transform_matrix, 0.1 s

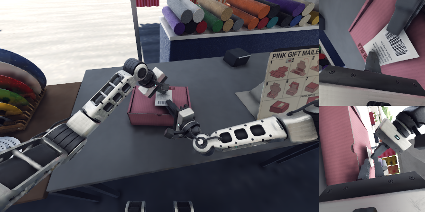R 462 -40 113, 88 47 -10, 11 0 99, 14. L 548 -17 107, 37 -45 -81, -49 65 -58, 0. Base. Head 0 50. Camera 117 0 516, 64 0 -77, 0 -100 0
right matrix: -0.467 0.112 0.877 0.462 0.882 -0.002 0.471 -0.040 0.054 0.994 -0.098 0.113; gripper: 0.014
left matrix: -0.789 -0.491 0.370 0.548 -0.614 0.646 -0.453 -0.017 -0.017 -0.585 -0.811 0.107; gripper: 0.000
base: 0.000 0.000 0.000
head: 0.001 0.874

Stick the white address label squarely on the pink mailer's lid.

right matrix: -0.467 0.112 0.877 0.462 0.883 -0.002 0.470 -0.040 0.054 0.994 -0.098 0.118
left matrix: -0.788 -0.492 0.370 0.548 -0.615 0.646 -0.452 -0.017 -0.017 -0.583 -0.812 0.104
